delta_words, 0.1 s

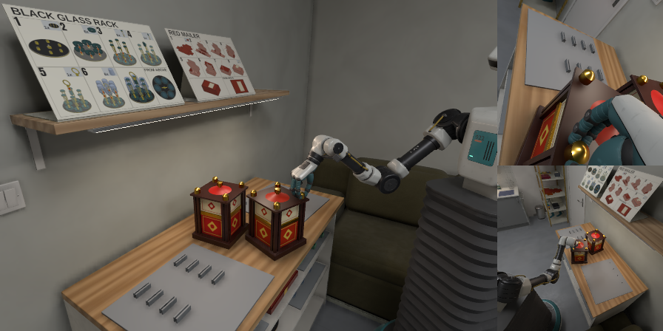R 219 485 1035, 1 100 0, -89 1 -45, 17, tips 15 31 124, 24 61 125, 7 64 125, -10 40 59, -21 40 53. Base. Camera 724, 0 33 94, 100 0 0

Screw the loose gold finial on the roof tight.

R right 0 tipaway 1 cw 30 close 15t501514496i499493498m500492497r500501498l500501498 B500500500
